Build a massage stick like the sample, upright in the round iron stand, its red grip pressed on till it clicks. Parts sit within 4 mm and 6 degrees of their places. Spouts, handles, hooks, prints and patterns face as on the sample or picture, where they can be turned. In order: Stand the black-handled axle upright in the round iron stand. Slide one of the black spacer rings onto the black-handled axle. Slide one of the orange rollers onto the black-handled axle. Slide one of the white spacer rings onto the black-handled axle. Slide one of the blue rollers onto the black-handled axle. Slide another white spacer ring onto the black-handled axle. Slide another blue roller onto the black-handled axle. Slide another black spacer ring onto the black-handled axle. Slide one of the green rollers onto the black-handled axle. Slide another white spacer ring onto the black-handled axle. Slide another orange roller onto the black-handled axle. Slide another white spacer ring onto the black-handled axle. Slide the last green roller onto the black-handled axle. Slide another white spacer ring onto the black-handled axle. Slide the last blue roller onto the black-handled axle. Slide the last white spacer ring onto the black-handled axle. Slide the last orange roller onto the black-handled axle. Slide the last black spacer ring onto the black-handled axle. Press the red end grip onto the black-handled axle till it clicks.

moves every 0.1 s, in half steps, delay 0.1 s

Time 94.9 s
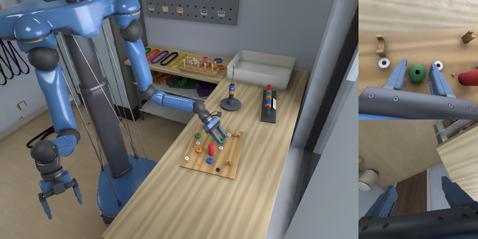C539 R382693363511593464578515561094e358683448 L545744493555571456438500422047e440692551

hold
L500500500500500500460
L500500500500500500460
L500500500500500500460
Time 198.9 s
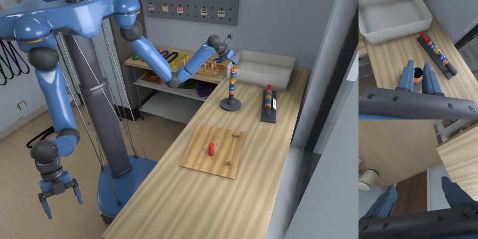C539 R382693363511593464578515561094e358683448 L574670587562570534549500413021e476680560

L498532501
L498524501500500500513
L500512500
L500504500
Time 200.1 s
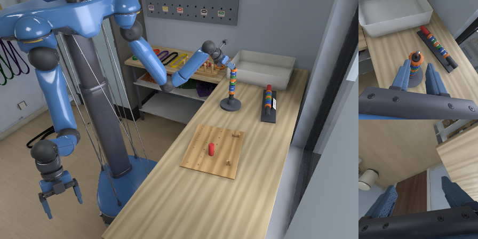C539 R382693363511593464578515561094e358683448 L563674577563570535549500413034e465685555

L455520406502502496500
L462528403502502496500
L465530406502502496500
L467530404
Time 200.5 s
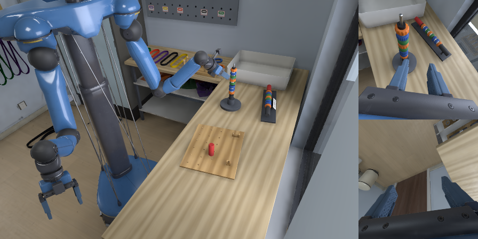C539 R382693363511593464578515561094e358683448 L555678558565568535548500412040e457688550

L465530403502502496500
L467532404502502496500
L469532404502502496500
L471534403503502497500
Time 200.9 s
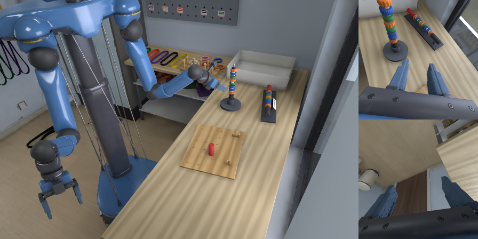C539 R382693363511593464578515561094e358683448 L546686534568565535547500412040e447690546

L471536403502502496500
L471536406502504496500
L471536406502504496500
L472536405502502496500
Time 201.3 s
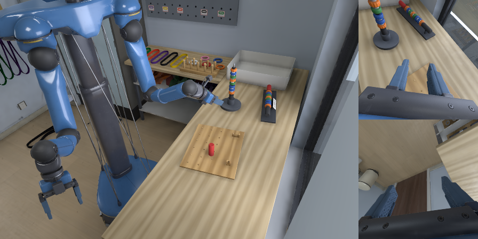C539 R382693363511593464578515561094e358683448 L539694513571561535545500411040e444690542

L472538405
L472542407500502497500
L472544407502502496500
L475546408
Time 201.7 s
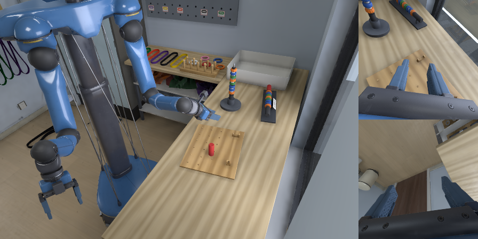C539 R382693363511593464578515561094e358683448 L533704492573559536544500410040e445688534

L475550410500502497500
L478560423
L484566439500502500500
L491560465
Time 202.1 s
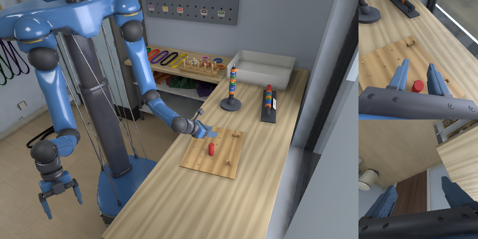C539 R382693363511593464578515561094e358683448 L528716475574557536543500410040e447685524

L496548490
L498526501
L500508503
hold
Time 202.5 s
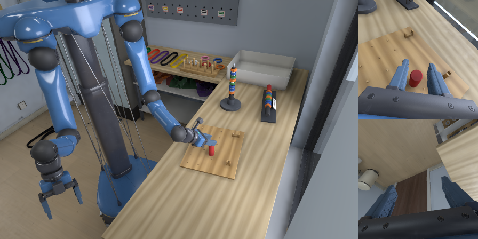C539 R383693363511593464578515561094e358683448 L528723473574557535543500410040e447685523

hold
L500516500
L502536499
L502546499
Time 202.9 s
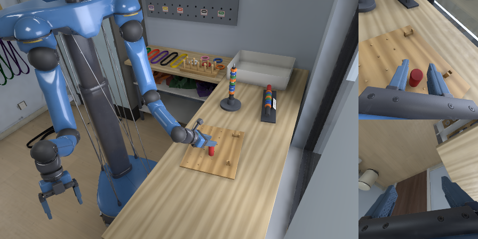C539 R382693363511593464578515561094e358683448 L528726473574558535543500410040e447685523

L500550500
L498546501
L498538501
L500526500
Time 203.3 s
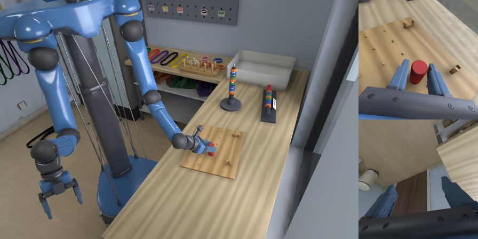C539 R382693363511593464578515561094e358683448 L528737473574557535543500410040e448684521

L500516500
hold
hold
L500500500500500500460
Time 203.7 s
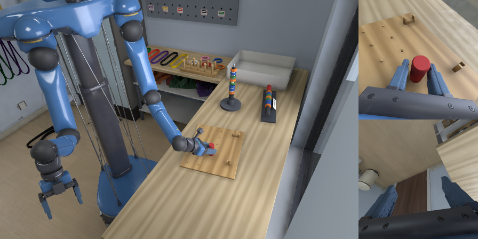C539 R382693363511593464578515561094e358683448 L528739473574557535543500410040e448683520

hold
hold
hold
hold
hold
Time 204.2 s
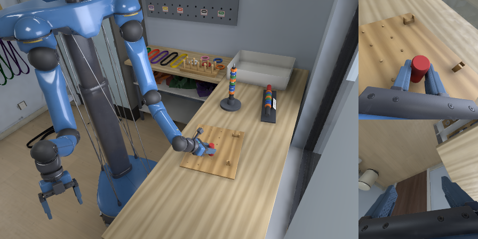C539 R382693363511593464578515561094e358683448 L528739473574557535543500410030e448683520

hold
hold
L498472501
L500442503
L502418514
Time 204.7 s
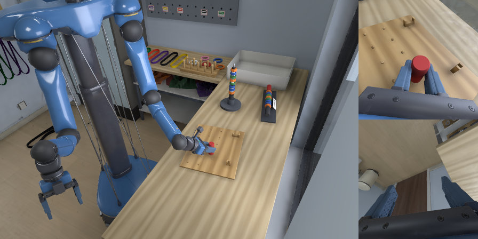C539 R383693363511593464578515561094e358683448 L528735473574558535543500410030e448684521

L507402529
L510400545
L512404556
L514410565
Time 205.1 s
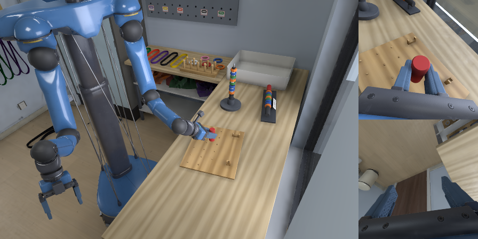C539 R382693363511593464578515561094e358683448 L530712482574558535543500410029e445687530

L517416571
L519422576502498499500
L522426582
L523430584
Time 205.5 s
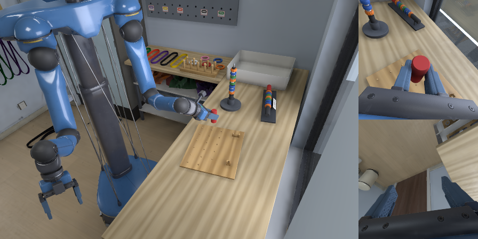C539 R382693363511593464578515561094e358683448 L534694499574558535543500410029e444689537

L523432587
L524436588
L525440590502498499500
L528442590
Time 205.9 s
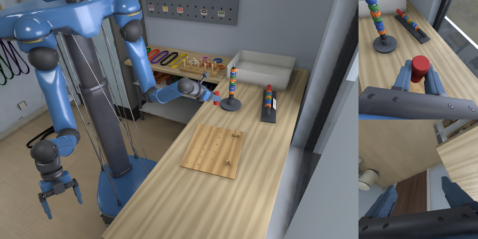C539 R382693363511593464578515561094e358683448 L539682516574558535543500410029e445690540

L529444591500498500500
L531448593
L532452594
L535456594502498499500
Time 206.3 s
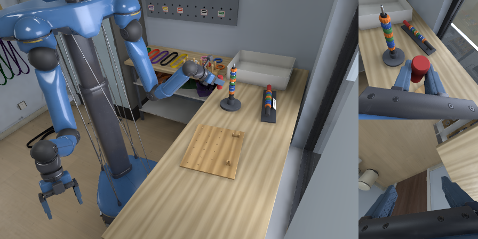C539 R382693363511593464578515561094e358683448 L547669539573558536544500410029e451689544

L536458596
L539462596
L542468596499498498500
L548474597
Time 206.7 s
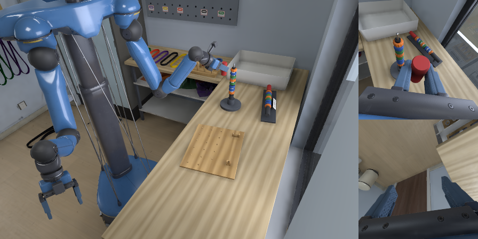C539 R382693363511593464578515561094e358683448 L554661558573558537545500411029e458687547

L552480596
L554488591
L554496583
L548502564
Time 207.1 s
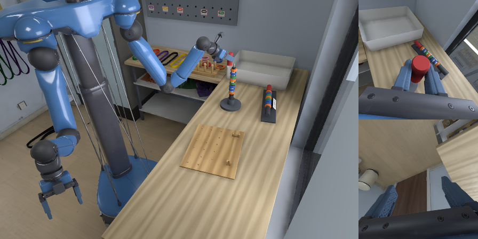C539 R382693363511593464578515561094e358683448 L568658581573558537545499411029e470683557

L536506541
L519506518
hold
hold
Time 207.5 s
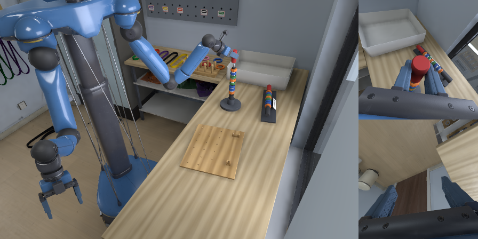C539 R383693363511593464578515561094e358683448 L573659586573557537545499411029e473681559

hold
hold
hold
L505504503
L508508503
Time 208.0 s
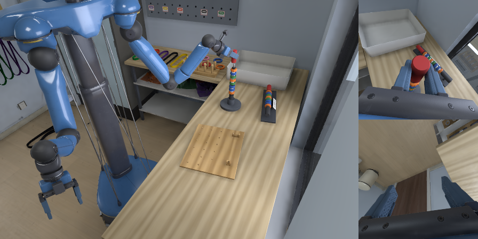C539 R382693363511593464578515561094e358683448 L573659586573557537545500411029e473681559

L505510503
L501510502
L500512500
L499514498
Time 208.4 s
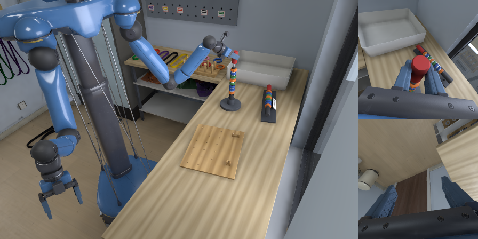C539 R383693363511593464578515561094e358683448 L574661587573557537545500411029e472682559

L497516500
L498514501
L500508500
hold
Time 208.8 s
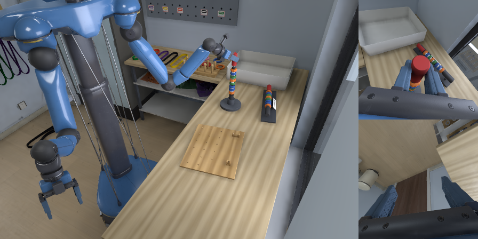C539 R382693363511593464578515561094e358683448 L574665587573557537545499411029e470683559

hold
hold
L500510500
L500520500
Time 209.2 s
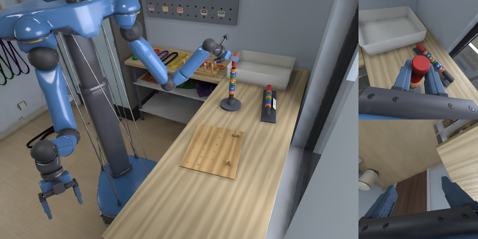C539 R382693363511593464578515561094e358683448 L574666587573557537545500411029e469683559

L501524502500498503500
L503524503498498504500
L504534502497500505500
L507542502497500508500
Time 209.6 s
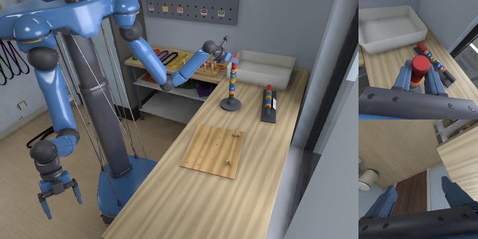C539 R382693363511593464578514561094e358683448 L574668587573557538546499411029e469683559

L508550503496500511500
L510554502
L510554502
L510552502
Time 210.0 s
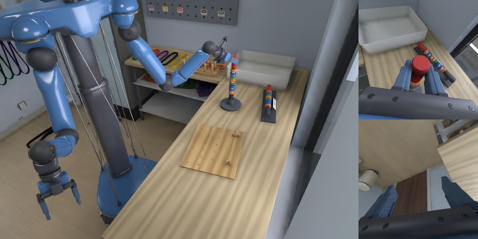C539 R381694363511593464578514561094e358683448 L574668587573557538546500411029e469683559

L508540503495500510500
L505524503497500505500
L504512502498500504500
L503498500498500501500
L500490500500500500500
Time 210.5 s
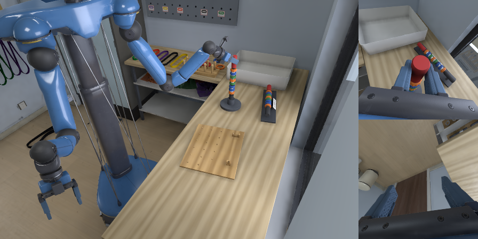C539 R382693363511593464578515561094e358683448 L574668587573557538546500411029e469684559

L499484498
hold
L497490500
hold
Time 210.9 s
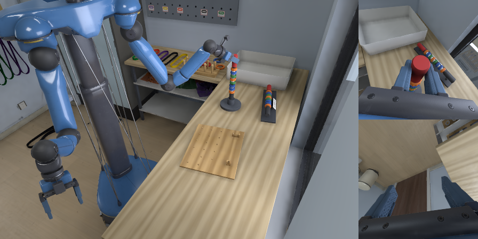C539 R383693363511593464578515561094e358683448 L574667587572558538546500411029e470683559

hold
hold
hold
hold
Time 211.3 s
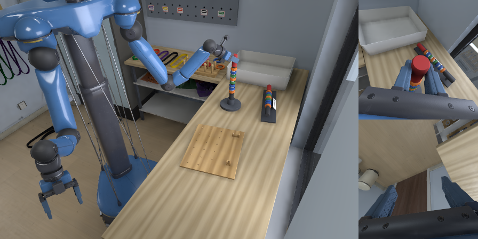C539 R383693363511593464578515561094e358683448 L574666587573558538546500411029e470683559

L497502500
L497506500
L499508498
L499506498500500500526
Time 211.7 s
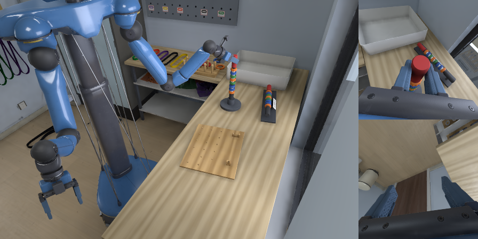C539 R383693363511593464578515561094e358683448 L574668587573557538546500411029e469683559

hold
hold
hold
hold
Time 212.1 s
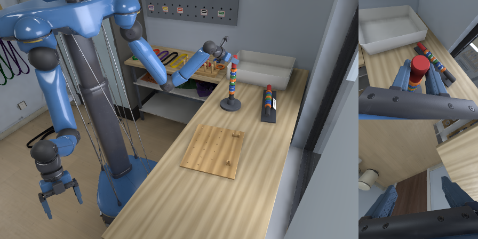C539 R382693363511593464578515561094e358683448 L574668587573557538546500411048e468684558

hold
L497500500500500500539
L478494490
L455484476
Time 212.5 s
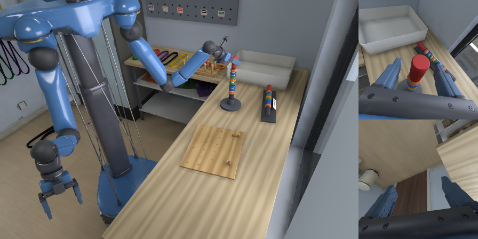C539 R383693363511593464578515561094e358683448 L572668586573557538546500411084e467684558

L437478468
L429476464
L438480469
L456486477
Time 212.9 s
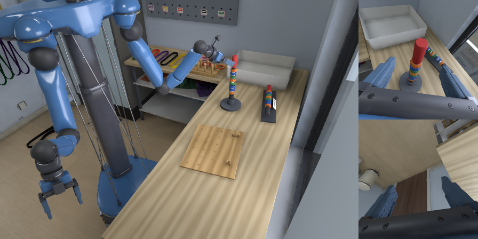C539 R382693363511593464578515561094e358683448 L558663578573557538546500411094e460687555

L478494490
L493500498
L500500500
hold
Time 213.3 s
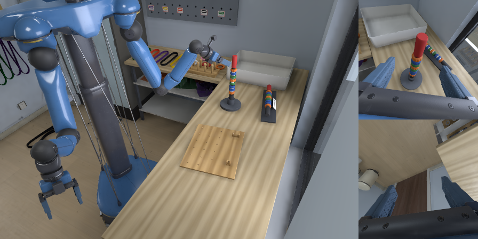C539 R383693363511593464578515561094e358683448 L555662577573557538546500411094e459688555

hold
hold
hold
hold
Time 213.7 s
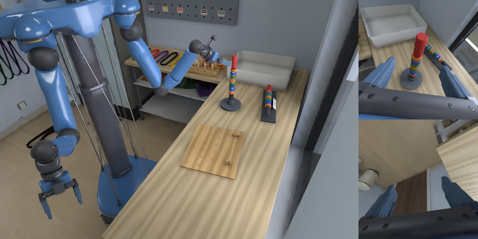C539 R382693363511593464578515561094e358683448 L555662577573557538546500411094e459688555

hold
hold
hold
hold
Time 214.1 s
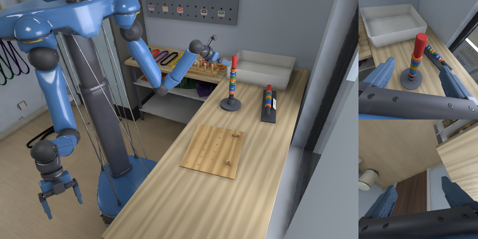C539 R382693363511593464578515561094e358683448 L555662577573557538546500411094e459688555

done
